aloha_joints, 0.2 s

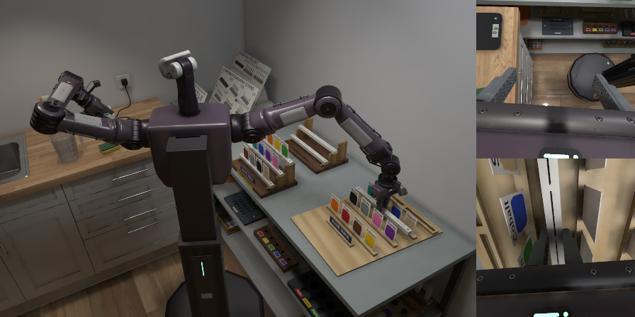R joints 25 122 -114 78 -6 40 50, -41 -739 75, 0 0 -100, -40 92 0, 19. L joints 42 131 -35 117 -54 65 50, 332 378 361, 22 -60 -77, -94 -35 0, 110. Torso joints 780. Base. Camera -1214 -172 1162, 82 0 -57, -3 -100 -5
[0.740, 2.278, -0.616, 2.050, -0.937, 1.141, 0.867, 1.00, 0.442, 2.122, -1.993, 1.356, -0.101, 0.703, 0.875, 0.17, 0.780, 0.000, 0.000, 0.000]

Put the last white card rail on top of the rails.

[0.739, 2.278, -0.615, 2.049, -0.937, 1.142, 0.868, 1.00, 0.335, 2.231, -1.838, 1.445, -0.166, 0.742, 0.881, 0.00, 0.779, 0.000, 0.000, 0.000]
